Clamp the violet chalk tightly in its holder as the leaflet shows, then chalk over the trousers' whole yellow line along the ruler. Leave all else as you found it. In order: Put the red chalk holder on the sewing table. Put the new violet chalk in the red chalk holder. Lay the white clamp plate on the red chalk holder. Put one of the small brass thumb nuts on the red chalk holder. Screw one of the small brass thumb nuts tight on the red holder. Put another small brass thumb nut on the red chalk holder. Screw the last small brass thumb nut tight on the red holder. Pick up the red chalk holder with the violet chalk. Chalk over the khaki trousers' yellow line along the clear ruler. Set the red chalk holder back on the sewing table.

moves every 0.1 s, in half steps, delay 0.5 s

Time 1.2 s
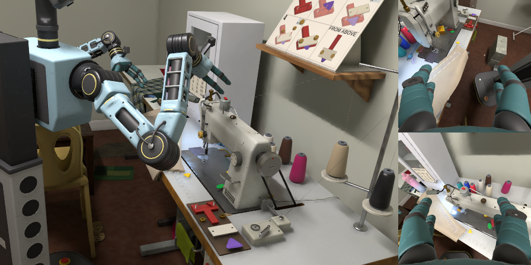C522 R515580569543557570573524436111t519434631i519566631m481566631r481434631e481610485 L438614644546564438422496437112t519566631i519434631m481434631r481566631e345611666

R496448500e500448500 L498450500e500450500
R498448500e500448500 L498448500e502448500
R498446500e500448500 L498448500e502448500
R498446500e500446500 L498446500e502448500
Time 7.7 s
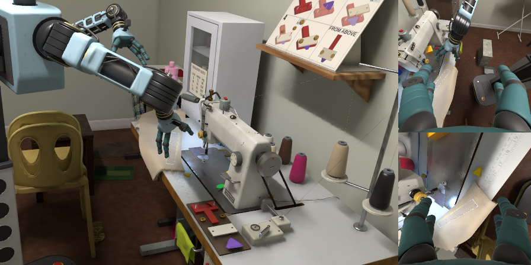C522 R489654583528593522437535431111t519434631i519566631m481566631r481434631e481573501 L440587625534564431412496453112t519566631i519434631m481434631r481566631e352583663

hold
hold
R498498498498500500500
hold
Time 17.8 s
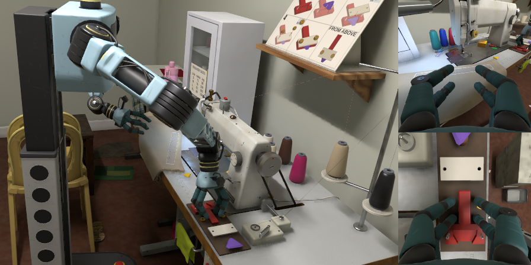C522 R523676513512595470407500462031t519476631i519524631m481524631r481477631e489577476 L456658635594526478477500403036t519526631i519474631m481474631r481526631e394578684

Rt500505500
Rt500505500i500495500m500495500r500505500
Ri500496500m500495500r500505500
R496502498500500500500m500495500r500505500
Ri500498500r500506500
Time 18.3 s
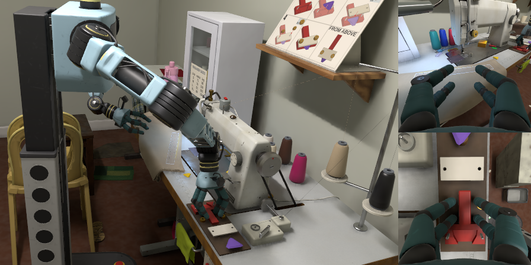C522 R523676513512595470407500462025t519480631i519521631m481523631r481477631e489577476 L456658635594526478477500403036t519526631i519474631m481474631r481526631e394578684

Rt500501500r500504499
R494494502500504500500t500505498i500493498m500493497r500509497
R487480507500512500500t500499500i500499500m500498500r500506499
R476468524500534500500t500499500i500501500r500507499
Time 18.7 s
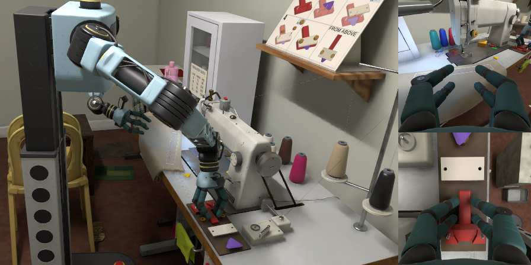C522 R523676513512595470407500462016t519484631i519517631m481519631r481478632e489577476 L456658635594526478477500403036t519526631i519474631m481474631r481526631e394578684

R458464547500564500500m500498500
R441470570500592502500m500496499r500507499e515516541
R432478585500612502500r500507499e514524551
R429486593500622502500m500495499
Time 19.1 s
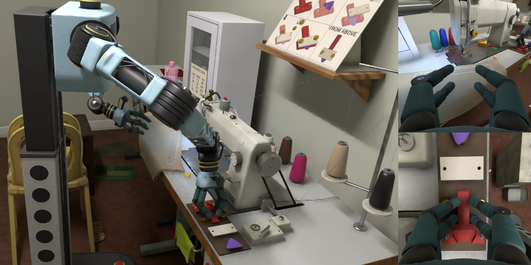C522 R523676513512595470407500464010t519487630i519514630m481517631r481480631e489577475 L456658635594526478477500403036t519526631i519474631m481474631r481526631e394578684

R429492597500628502500m500494498r500507498
R431496597500628502500m500493498r500507498
R435500598500628500500m500492498r500508498
R437506598500626500500
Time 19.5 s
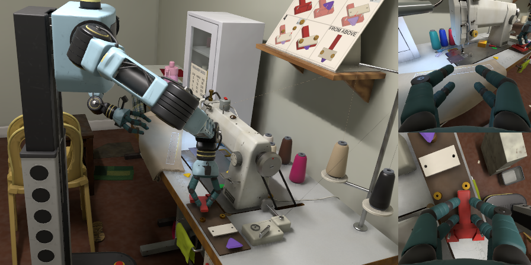C522 R515670522500595468400500503014t519485631i519516631m481519632r481482632e490578478 L456658635594526478478500403036t519526631i519474631m481474631r481526631e394578685

R441512598502626500500m500491497r500508497e483536517
R449518591502616500500r500509497
R458524575502598500500m500490497
R470530554502570500500m500490496
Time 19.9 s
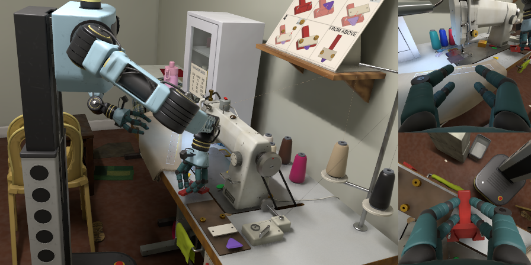C522 R501669541475595479436500577014t519485631i519516631m481519632r481483632e490586487 L456658635594526478477500403036t519526631i519474631m481474631r481526631e394578685

R482536529502538500500m500489496r500510496
R493534512502516500500
Rm500488496
Rr500511496
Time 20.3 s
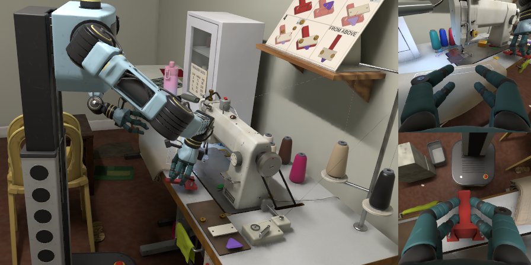C522 R492672558468595499500501600014t519485631i519516631m481519632r481483632e487592490 L456658635594526478477500403036t519526631i519474631m481474631r481526631e394578684

Rm500488496
Rr500512496
Rm500487496
Rt500493500i500507500m500494496r500506496
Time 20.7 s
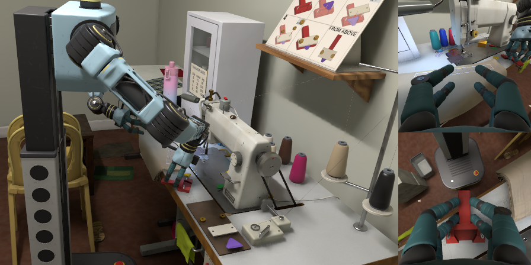C522 R490677562468594505517501598014t519485631i519516631m481518631r481482632e485595492 L456658635594526478478500403036t519526631i519474631m481474631r481526631e394578684

Rt500482500i500517500m500507497r500493497
Rm500510498r500491497
Rm500512499r500489498
Rt500496500m500511501r500490501
Ri500502500r500492502
R498496498m500505501
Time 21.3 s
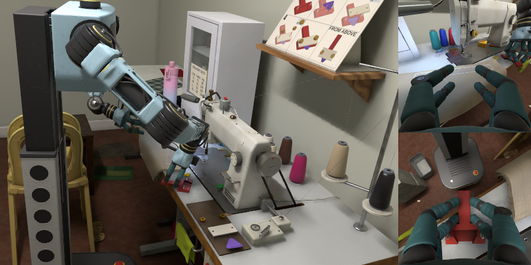C522 R490677562468595505518500598016t519484631i519517631m481517631r481482631e485595492 L456658635594526478477500403036t519526631i519474631m481474631r481526631e394578684

R500476494500502498500m500503501
R507454484500504496500
R526442450497510490500
R547444411495516482500
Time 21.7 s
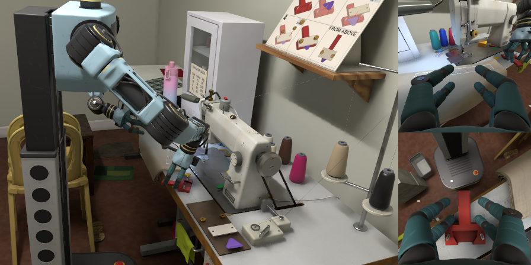C522 R490678562468595505517500599048t519467631i519532631m481530630r481471629e485596492 L456658635594526478477500403036t519526631i519474631m481474631r481526631e394578684

R563452382494522475500
R572460367492526473500e477444396
R574472363490528471500e471446406
R576480361488528471500e466450417
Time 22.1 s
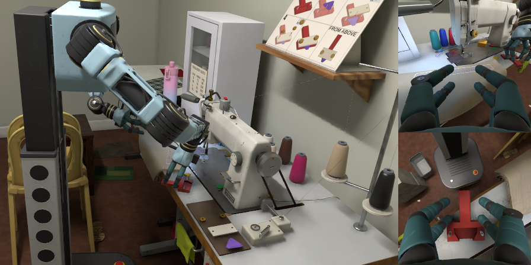C522 R491674561469595506518500598049t519467631i519533631m481533631r481467631e486594490 L456658635594526478477500403036t519526631i519474631m481474631r481526631e394578684

R576488361486528471500
R576492361486528471500
R576496361484528473500
R576498361482528473500
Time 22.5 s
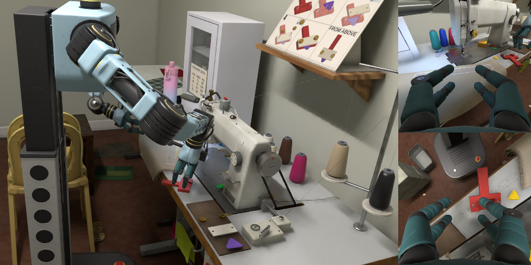C522 R503665541484599505532500595049t519467631i519533631m481534631r481467631e482584470 L456658635594526478477500403036t519526631i519474631m481474631r481526631e394578685

R576502361482528473500
R576506363480528472500
R576512367480528474500
R571516375480526476500e498496498
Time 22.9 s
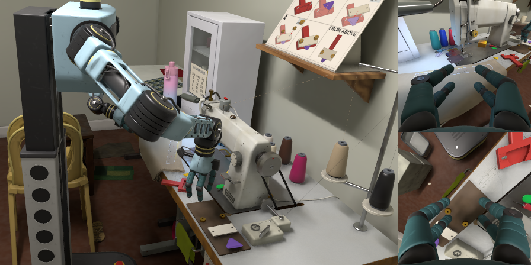C522 R517663517502600499547500588049t519467631i519533631m481534631r481467631e475577458 L456658635594526478477500403036t519526631i519474631m481474631r481526631e395578685

R553524402485520483500
R535530436489512487500
R516524469
hold
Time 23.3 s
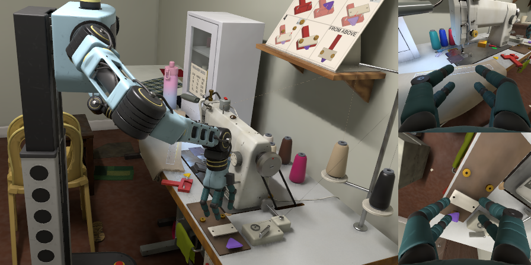C522 R530663493516598487562500579049t519467631i519533631m481534631r481467631e471575454 L456658635594526478477500403036t519526631i519474631m481474631r481526631e395578685

hold
hold
hold
R498516500500502500500
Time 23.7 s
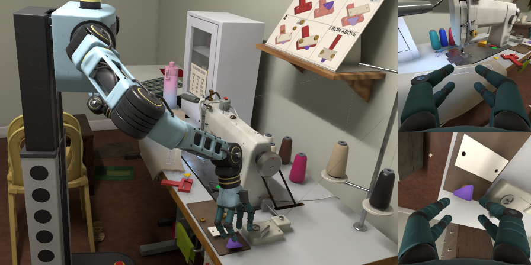C522 R539667477523595478570500572049t519467631i519533631m481534631r481467631e471575454 L456658635594526478477500403036t519526631i519474631m481474631r481526631e394578685

R496530500
R496538502
R498534502
R498522500
